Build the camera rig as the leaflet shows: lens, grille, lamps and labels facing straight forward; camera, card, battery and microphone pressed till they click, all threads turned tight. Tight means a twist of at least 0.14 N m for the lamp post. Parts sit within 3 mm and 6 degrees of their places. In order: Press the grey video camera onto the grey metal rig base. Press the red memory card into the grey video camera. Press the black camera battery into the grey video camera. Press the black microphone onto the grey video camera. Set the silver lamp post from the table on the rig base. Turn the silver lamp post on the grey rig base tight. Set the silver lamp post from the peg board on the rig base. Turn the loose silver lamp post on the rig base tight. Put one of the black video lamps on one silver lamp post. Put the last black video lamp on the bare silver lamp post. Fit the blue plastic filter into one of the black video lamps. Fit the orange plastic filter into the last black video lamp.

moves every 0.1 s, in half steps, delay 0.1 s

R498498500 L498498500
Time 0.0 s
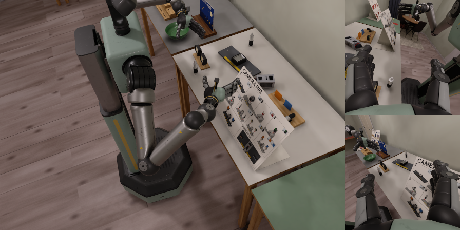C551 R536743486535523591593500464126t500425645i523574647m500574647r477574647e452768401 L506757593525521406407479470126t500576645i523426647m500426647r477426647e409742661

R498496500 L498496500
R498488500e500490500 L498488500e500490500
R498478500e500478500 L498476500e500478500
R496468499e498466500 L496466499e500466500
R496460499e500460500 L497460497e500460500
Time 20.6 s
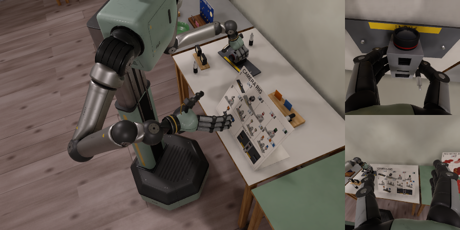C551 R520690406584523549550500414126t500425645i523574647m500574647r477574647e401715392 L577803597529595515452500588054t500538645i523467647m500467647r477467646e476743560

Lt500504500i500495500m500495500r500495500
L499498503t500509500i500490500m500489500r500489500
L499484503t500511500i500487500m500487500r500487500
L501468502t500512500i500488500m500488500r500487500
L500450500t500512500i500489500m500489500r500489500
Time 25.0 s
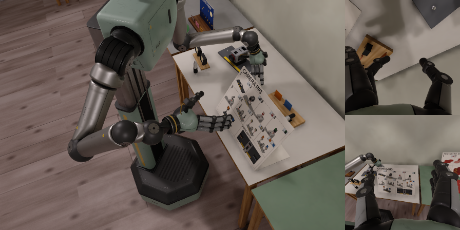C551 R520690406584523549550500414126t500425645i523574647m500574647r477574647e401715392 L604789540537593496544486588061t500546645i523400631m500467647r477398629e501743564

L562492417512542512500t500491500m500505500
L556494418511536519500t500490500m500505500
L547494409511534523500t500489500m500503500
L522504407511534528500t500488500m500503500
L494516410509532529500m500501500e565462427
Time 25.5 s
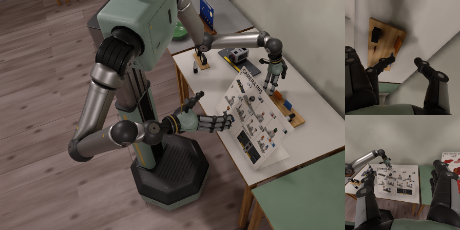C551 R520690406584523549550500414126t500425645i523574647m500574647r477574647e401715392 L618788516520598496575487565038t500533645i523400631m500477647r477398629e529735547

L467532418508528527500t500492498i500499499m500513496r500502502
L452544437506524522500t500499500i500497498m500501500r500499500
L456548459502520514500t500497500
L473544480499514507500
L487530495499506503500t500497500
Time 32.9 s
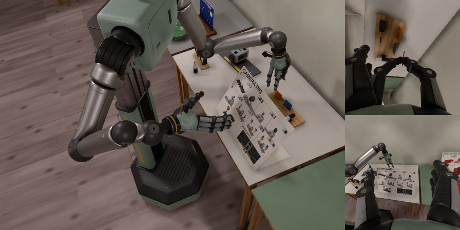C551 R520690406584522549551500414126t500425645i523574647m500574647r477574647e400715393 L615768520529596499570479568000t500508643i523423645m500496646r477419644e521738539

L478474602495482489500e452518505
L474486608497484493500e460512499
L473494606500484496500
L473500606504486498500
L472506609505488502500
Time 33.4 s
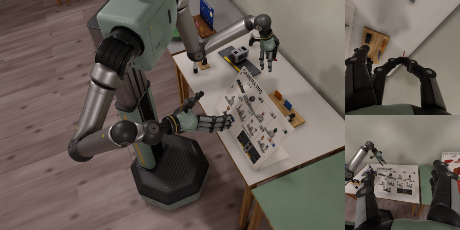C551 R520690406584522549550500414126t500425645i523574647m500574647r477574647e401715392 L608765548535594502558477578000t500508643i523423645m500496646r477419644e510741539

L474508608509490505500
L475510605511490504500
L474512608511492504500
L475514605511494504500
L473516606511494504500
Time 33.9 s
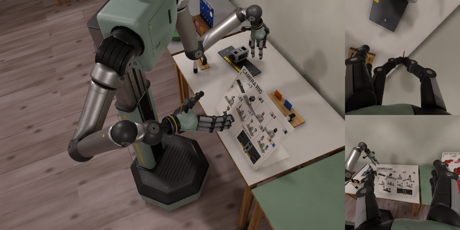C551 R520690406584522549550500414126t500425645i523574647m500574647r477574647e401715392 L601768577531594512552472581000t500508643i523423645m500496646r477419644e508742545

L474520603508496503500
L474522603505498502500
L476524602503498501500
L476528598
L480532583
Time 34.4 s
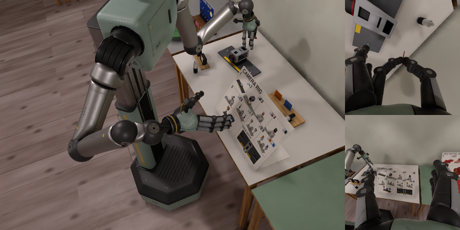C551 R520690406584523549550500414126t500425645i523574647m500574647r477574647e401715392 L595775604529594517551470581000t500508643i523423645m500496646r477419644e508743556

L485530556
L490522529
L494508512
L498500501
hold
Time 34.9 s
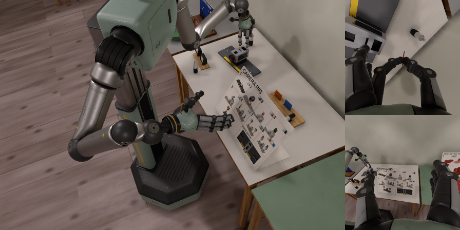C551 R520690406584523549550500414126t500425645i523574647m500574647r477574647e401715392 L593780613529594517551470581000t500508643i523423645m500496646r477419644e505742562

hold
hold
B499500499
B492496491
B480490478
B467484464
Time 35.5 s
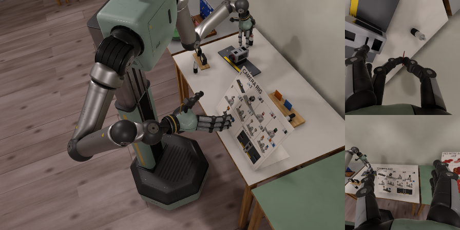C551 R518690406585523548550500413126t500425645i523574647m500574647r477574647e398715393 L593781611529594517552470580000t500508643i523423645m500496646r477419644e504743562

B457479453
B451476447
B450476445
B454478449
B464483460
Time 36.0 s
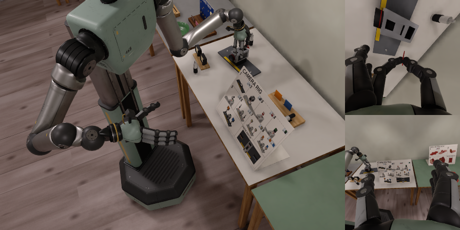C551 R467690395592522531532500405126t500425645i523574647m500574647r477574647e345715407 L581779582533594511566469569000t500508643i523423645m500496646r477419644e484743550

B477489474
hold
hold
hold
hold
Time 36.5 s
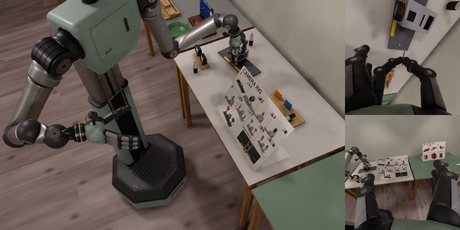C551 R453690394594523525526500403126t500425645i523574647m500574647r477574647e334715412 L578780574533594509570470564000t500508643i523423645m500496646r477419644e480742549

hold
hold
hold
hold
hold
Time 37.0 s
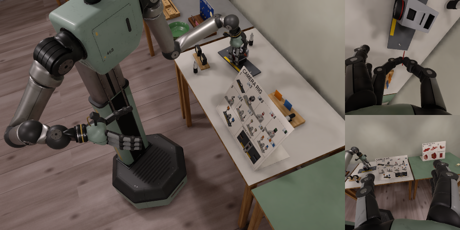C551 R452690394594522525526500403126t500425645i523574647m500574647r477574647e334715412 L577780573533594509570470564000t500508643i523423645m500496646r477419644e480743548

hold
L500498521499504508500
L498498544499510517500
L503502564498518525500
L504510581498522534500
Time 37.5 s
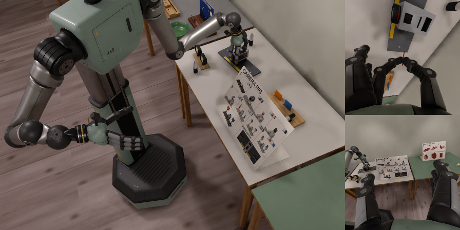C551 R452690394594522525526500403126t500425645i523574647m500574647r477574647e334715412 L577780579525597506576476561000t500508643i523423645m500496646r477419644e491739545

L507518584493522538500
L507522576490516535500
L504518560491510526500
L501512541494506518500
L499506520
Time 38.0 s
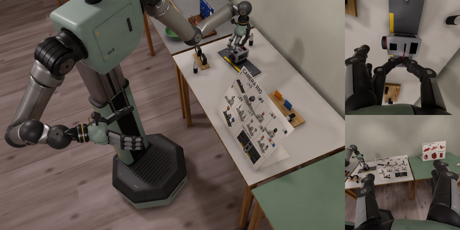C551 R453690394594523525526500403126t500425645i523574647m500574647r477574647e334715412 L579786598496600496588505548000t500508643i523423645m500496646r477419644e509728562

hold
hold
hold
hold
hold
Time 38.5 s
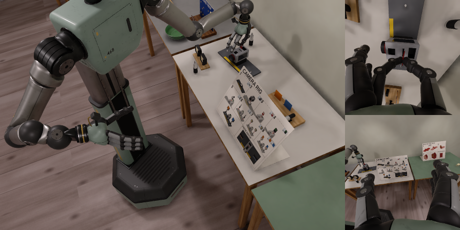C551 R453690394594523525526500403126t500425645i523574647m500574647r477574647e334715412 L579786599494600497588506548000t500508643i523423645m500496646r477419644e509728563

hold
L499500498
hold
L497498500
hold
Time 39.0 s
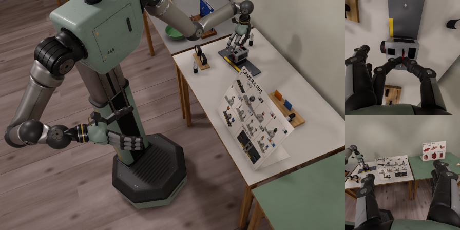C551 R453690394594523525526500403126t500425645i523574647m500574647r477574647e334715412 L579786599494600497588506548000t500508643i523423645m500496646r477419644e509728563

hold
L497508500500500503500
L496516498498500504500
L497510500498500504500
Lt500473483m500542465r500501500
L498498501
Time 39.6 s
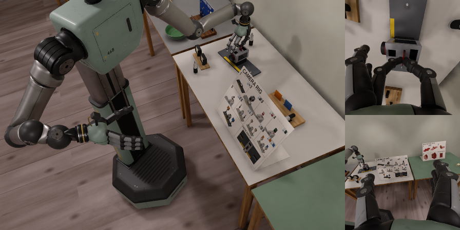C551 R453690394594523525526500403126t500425645i523574647m500574647r477574647e334715412 L578789599492600496587509548000t500508643i523423645m500496646r477419644e509727565

hold
Lt500472482r500502501
L497500500500498500500
L499504498
L499508498499498498500
L499506498
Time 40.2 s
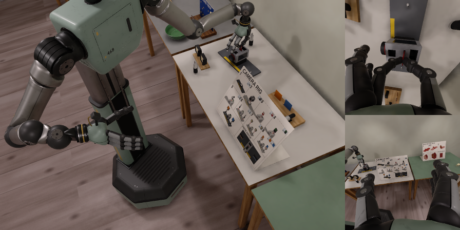C551 R453690394594523525526500403126t500425645i523574647m500574647r477574647e334715412 L578789599492600496587509548000t500508643i523423645m500496646r477422645e509727565

L499506498
L499506498
L499506498
hold
L498502501
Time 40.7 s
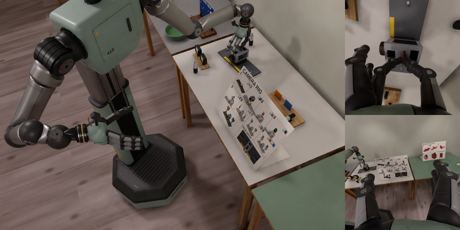C551 R453690394594523525526500403126t500425645i523574647m500574647r477574647e334715412 L579791598492600495587509549000t500508643i523423645m500496646r477422645e508727566

hold
hold
L499498498500500500500
L499500498
L498502501
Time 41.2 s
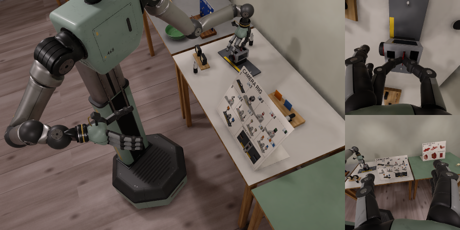C551 R453690394594523525526500403126t500425645i523574647m500574647r477574647e334715412 L579791598492600496587509549000t500508643i523423645m500496646r477422645e508727566

L498506501
L497510500
L497510500
L497510500
hold
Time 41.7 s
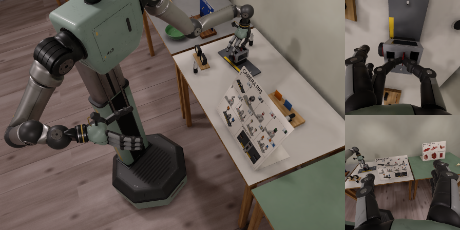C551 R453690394594523525526500403126t500425645i523574647m500574647r477574647e334715412 L579793599492600496587509549000t500508643i523423645m500496646r477422645e508727567

L497508500
L497508500
L497508500
L497508500
L497508500
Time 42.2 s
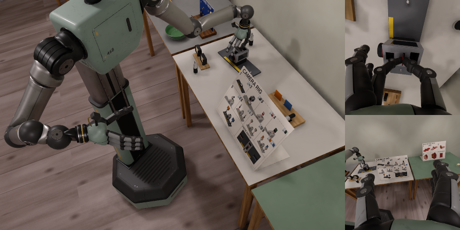C551 R453690394594523525526500403126t500425645i523574647m500574647r477574647e334715412 L579794599492600496587509549000t500508643i523423645m500496646r477422645e508727568

hold
L497508500
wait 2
L497504500t500485493m500524486
L496500501t500500501m500501500
Lt500501500m500499500
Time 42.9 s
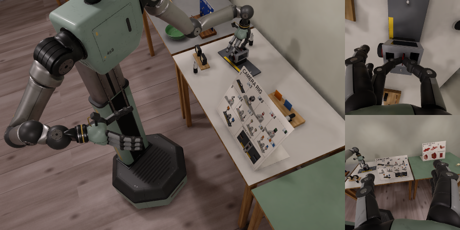C551 R453690394594523525526500403126t500425645i523574647m500574647r477574647e334715412 L579793599492600496587509549000t500509644i523423645m500495646r477422645e508727568

L497500500
Lt500501499
Lm500500499
Lt500505499i500498499m500496499r500498499
L496496501t500511501i500488494m500488500r500487493
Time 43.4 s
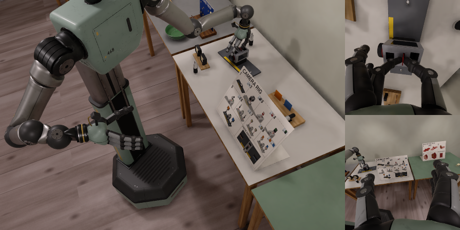C551 R453690394594523525526500403126t500425645i523574647m500574647r477574647e334715412 L578794599492600495587509549001t500511643i523422645m500492646r477422645e508727567

L497484503t500516501i500483491m500485501r500484491
L500468500500496500500t500515501i500484490m500486501r500485491
L501460492502480499500t500513501i500487491m500488501r500488491
L500460484504462499500t500511500i500491493m500489500r500490492
L500462479504452499500t500507500i500493495
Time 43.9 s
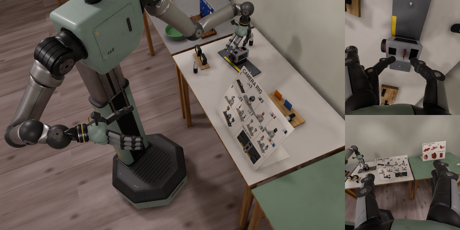C551 R453690394594523525526500403126t500425645i523574647m500574647r477574647e334715412 L579786597493600496579508561038t500530645i523401632m500474647r477402633e509728561

L500466473506446498500t500503500
L501470470506444495500r500498498
L502472469505444493500
L501476470503446495500i500499499
L502478472502446493500
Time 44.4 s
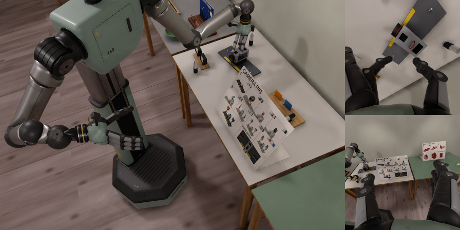C551 R453690394594523525526500403126t500425645i523574647m500574647r477574647e334715412 L580779590499600498543502590046t500533645i523398630m500469647r477398629e506732552

L502478472502446490500
L502480472502446490500
L502482472501446492500
L503482473498446491500
L503482473496446490500
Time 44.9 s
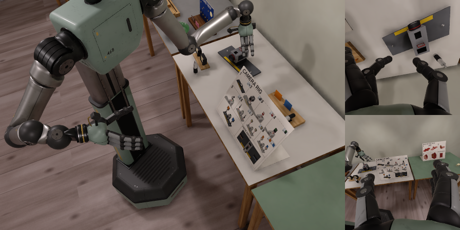C551 R453690394594523525526500403126t500425645i523574647m500574647r477574647e334715412 L581773581508600502487500599046t500533645i523397629m500469647r477398629e499736546

L506482473495446488500
L505486472495446488500
L505488472494446490500
L506490471492446488500
L506490471491446489500
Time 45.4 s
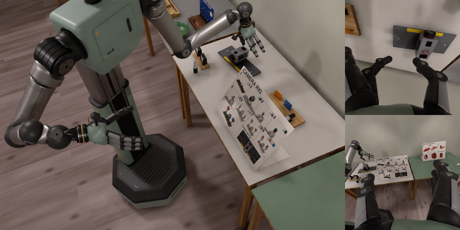C551 R453690394594523525526500403126t500425645i523574647m500574647r477574647e334715412 L583770573517599503439508579046t500533645i523397629m500469647r477398629e493739544

L506494471489446491500
L508496469488448489500
L507500468488448489500
L506500471486448491500
L508502469485446492500
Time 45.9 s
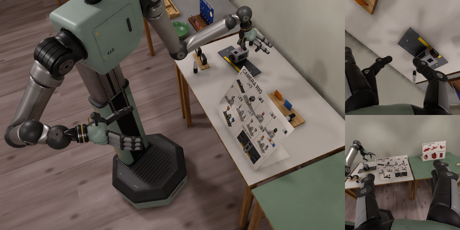C551 R453690394594523525526500403126t500425645i523574647m500574647r477574647e334715412 L585769565523597503412520543046t500533645i523397629m500469647r477398629e489740544

L508502469485448492500
L508504469483448493500
L508506467482448494500
L508508467482448497500
L508508467482448497500
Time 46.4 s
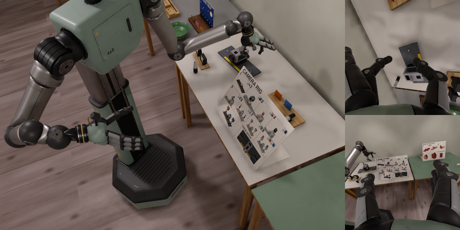C551 R453690394594523525526500403126t500425645i523574647m500574647r477574647e334715412 L588771555527596502405527486046t500533645i523397629m500469647r477398629e487741544

L510508465482448497500
L508510467482450500500
L511512467481450503500
L511512464483448504500
L511514461484446506500
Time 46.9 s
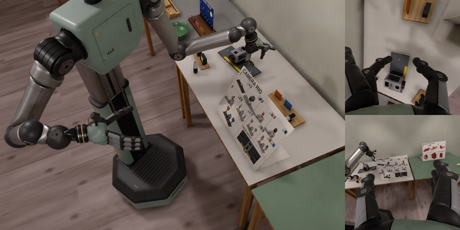C551 R453690394594523525526500403126t500425645i523574647m500574647r477574647e334715412 L591774545526596499424520438046t500533645i523397629m500469647r477398629e490740543

L511516461482446507500
L513516460484448509500
L511516458485448510500
L512518455489448512500
L513522454491448514500
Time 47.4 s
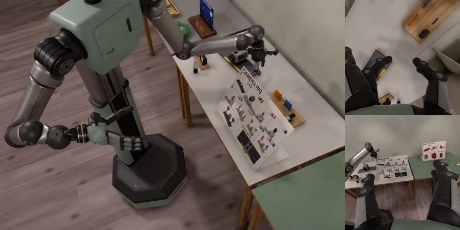C551 R453690394594523525526500403126t500425645i523574647m500574647r477574647e334715412 L594778535519598497459506409046t500533645i523397629m500469647r477398629e496738541

L513524454492448515500
L513528451492448515500
L516534449496448514500
L517540446499448514500
L516548449501448513500
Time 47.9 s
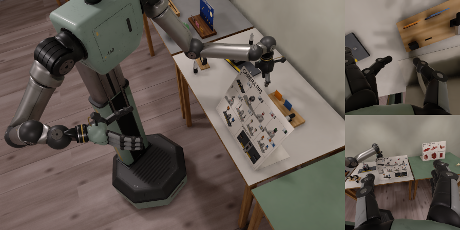C551 R453690394594523525526500403126t500425645i523574647m500574647r477574647e334715412 L599788520505600499513498401046t500533645i523397629m500469647r477398629e511729530

L513554454501450510500
L507550468500460506500
L503540485501474502500
L499522496500486500500
hold
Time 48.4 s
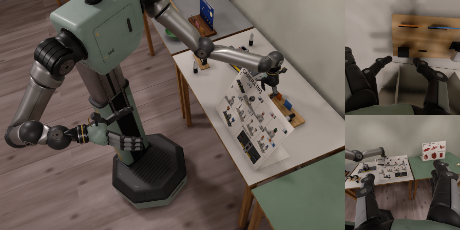C551 R453690394594523525526500403126t500425645i523574647m500574647r477574647e334715412 L601800512499600500544500410046t500533645i523397629m500469647r477398629e519719519

hold
hold
L496516498
L495532497502502499500
L496536498
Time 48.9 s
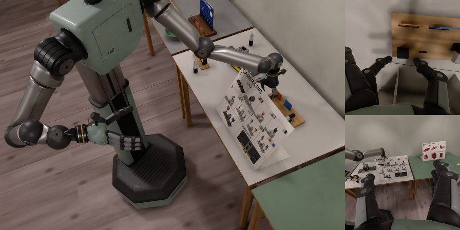C551 R453690394594523525526500403126t500425645i523574647m500574647r477574647e334715412 L601804511500600500543500410046t500533645i523397629m500469647r477398629e519719519

L497528500
L498516501
hold
hold
hold
hold
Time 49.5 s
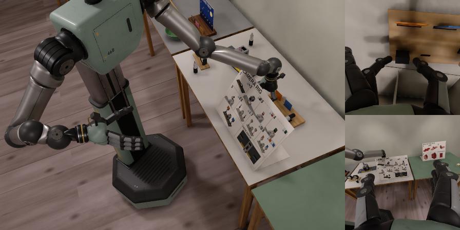C551 R453690394594523525526500403126t500425645i523574647m500574647r477574647e334715412 L601808511500600500543500410046t500533645i523397629m500469647r477398629e520718519

hold
hold
L498498504
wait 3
Lt500497500m500504500
Lt500493500m500507500
Lt500490500m500510500
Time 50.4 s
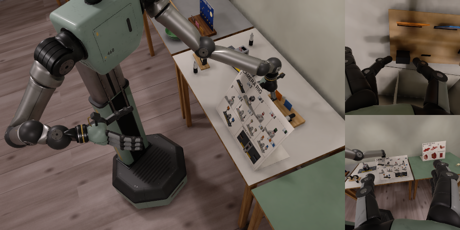C551 R453690394594523525526500403126t500425645i523574647m500574647r477574647e334715412 L601808512500600500543500410043t500532645i523397629m500470647r477398629e520718519

Lt500488500m500511500
Lt500497499m500506498
Lt500487496i500504504m500521492r500503503
Lt500476489i500506505m500537480r500505504
Lt500468484i500506505m500544473r500506505
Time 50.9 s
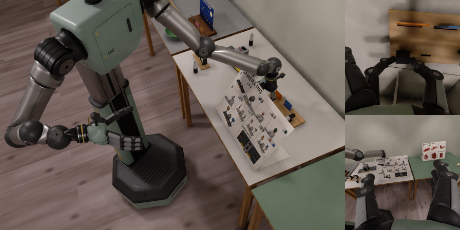C551 R453690394594523525526500403126t500425645i523574647m500574647r477574647e334715412 L601808512500600500543500410026t500524645i523399630m500480646r477399630e520718519

L498492501i500506505r500506505
L498480501t500469485i500506505m500544473r500506505
L497472503i500507505r500507505
L497464503r500507504
L497464500r500507504
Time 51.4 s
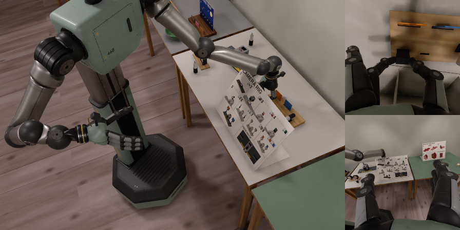C551 R453690394594523525526500403126t500425645i523574647m500574647r477574647e334715412 L601804512500600500543500410025t500523644i523409638m500480646r477408638e518720519

L498466501i500505503r500507504
L497476503i500505503r500507504
Li500505503r500507504
Li500504502r500507503
hold
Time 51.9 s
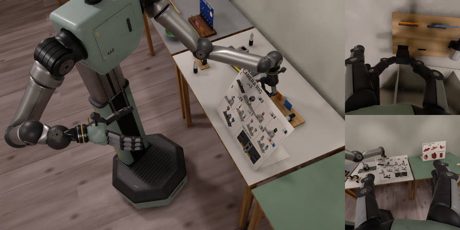C551 R453690394594523525526500403126t500425645i523574647m500574647r477574647e334715412 L600798512500600500543500410025t500523644i523415642m500480646r477418643e518721519

hold
L501496523500500497500i500503501
L501494550499498496500
L497492576496498490500i500503501
L495490592497500481500i500503501
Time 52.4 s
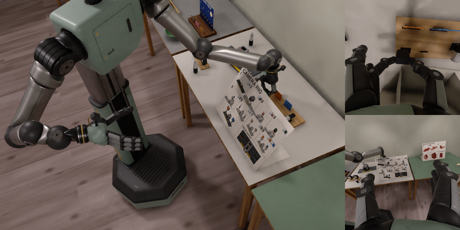C551 R453690393594523525526500403126t500425645i523574647m500574647r477574647e334715412 L601797518503600500544498410025t500523644i523420644m500480646r477423645e515725524

L490486596497500476500
L487478598498498470500
L483470599501496470500e427542513
L480466596503496473500
L480462596506498479500
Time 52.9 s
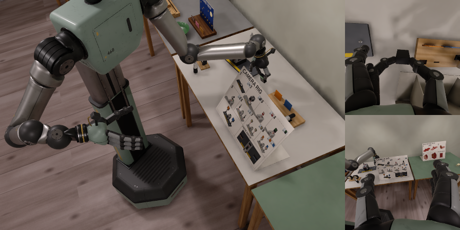C551 R453690394594523525526500403126t500425645i523574647m500574647r477574647e334715412 L599793541525597498543487411025t500522644i523422645m500480646r477422645e500735528

L478462593506498489500
L478462591506496500500
L479464592505496512500
L479466595503498521500
L478472596500498527500
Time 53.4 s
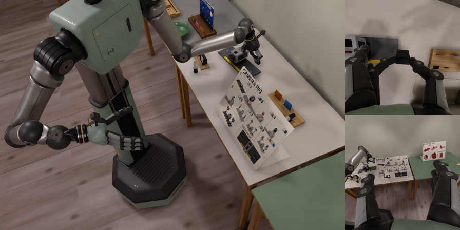C551 R453690394594522525526500403126t500425645i523574647m500574647r477574647e334715412 L593782570528596504545490411025t500522644i523422645m500480646r477422645e496738545

L478478596498498528500
L476484598496498530500
L475494593495498525500
L477504586496498517500
L481516561497498508500
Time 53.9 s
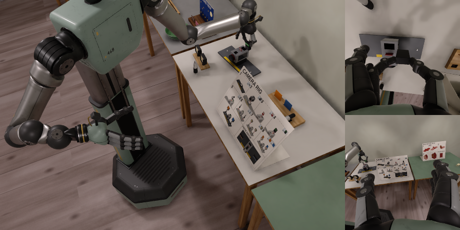C551 R453690394594523525526500403126t500425645i523574647m500574647r477574647e334715412 L586778596504600501548499412025t500522644i523422645m500480646r477422645e504730564

L489520533498500504500
L495512515
L497502505
hold
hold
